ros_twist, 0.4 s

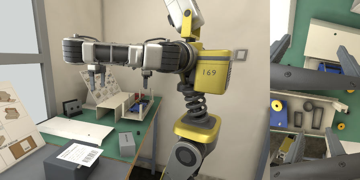R 381 -169 157, 0 0 -100, 66 -75 0, 41. L 469 180 203, 0 0 -100, 34 -94 0, 92. Base. Camera -167 676 368, 59 -78 -23, -79 -61 2

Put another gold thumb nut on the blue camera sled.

right_twist: {linear: {x: 0.012, y: -0.129, z: 0.000}, angular: {x: 0.00, y: 0.01, z: 1.44}}
right_gripper: {position: 0.041}
left_twist: {linear: {x: 0.000, y: 0.000, z: 0.000}, angular: {x: 0.00, y: 0.00, z: 0.00}}
left_gripper: {position: 0.092}
cmd_vel: {linear: {x: 0.000, y: 0.000}, angular: {z: 0.000}}
